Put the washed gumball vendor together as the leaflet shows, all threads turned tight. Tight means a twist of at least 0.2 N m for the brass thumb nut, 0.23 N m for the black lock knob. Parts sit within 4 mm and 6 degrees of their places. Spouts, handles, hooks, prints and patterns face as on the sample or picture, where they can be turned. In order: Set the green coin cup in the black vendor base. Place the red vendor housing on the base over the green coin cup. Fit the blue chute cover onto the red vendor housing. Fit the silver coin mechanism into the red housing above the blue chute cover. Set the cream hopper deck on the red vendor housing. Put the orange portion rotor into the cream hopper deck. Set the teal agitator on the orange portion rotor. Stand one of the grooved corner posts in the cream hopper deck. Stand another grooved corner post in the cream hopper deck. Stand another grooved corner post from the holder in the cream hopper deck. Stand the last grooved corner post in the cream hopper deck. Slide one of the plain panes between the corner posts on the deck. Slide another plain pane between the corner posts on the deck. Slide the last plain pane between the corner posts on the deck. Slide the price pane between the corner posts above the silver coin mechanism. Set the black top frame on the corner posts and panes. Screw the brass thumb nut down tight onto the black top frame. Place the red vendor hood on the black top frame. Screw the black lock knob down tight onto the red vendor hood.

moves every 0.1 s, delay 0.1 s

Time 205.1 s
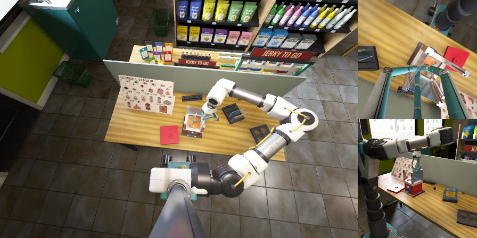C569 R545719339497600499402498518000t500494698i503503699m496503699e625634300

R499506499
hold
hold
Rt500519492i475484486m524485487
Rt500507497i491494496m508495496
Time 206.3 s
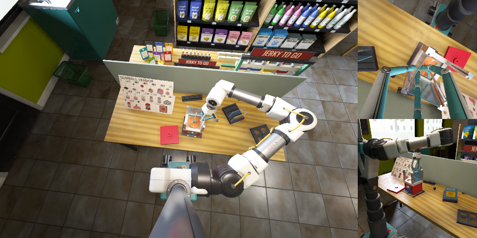C569 R545721339497600499402498518011t500487699i509506700m491507699e625635301

Rt500495501i507503500m494503500
hold
Rt500501500
R499497499m499500500
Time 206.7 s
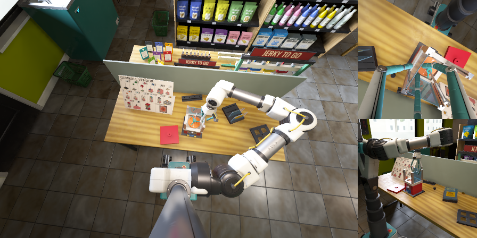C569 R545721339497600499402498518028t500479700i518510699m483510699e625635301

R499489499
R499479499
R503470501501497500500
R510467504501492500500
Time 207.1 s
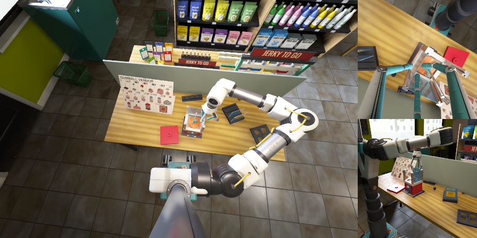C569 R545717339497600499402498517028t500479699i518510699m482510699e625634300

R524477509501481500500e513499480
R537492514500471499500e518506476
R547507517501463499500e519515474
R551516519501460499500e519518474
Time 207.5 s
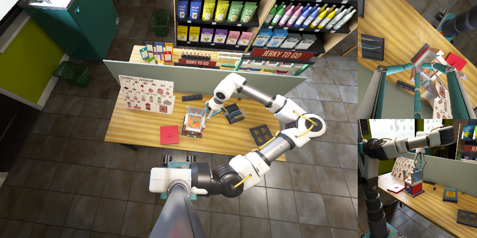C569 R555710343497600500400497492028t500479699i518510699m482511699e629633295

R552521519501459499500
R552522520501459499500
R552523520501459499500
R552523520501458499500
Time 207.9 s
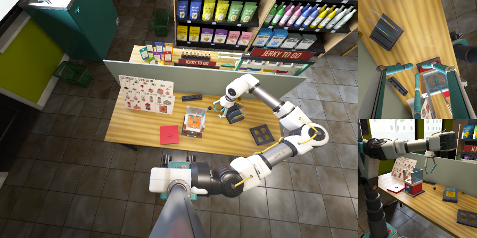C569 R571717350498600499413498450028t500479699i518510699m482510699e634640286

R552522520502458499500
R552522520502458499500
R552522520502458499500e504508491
R552522520501458499500
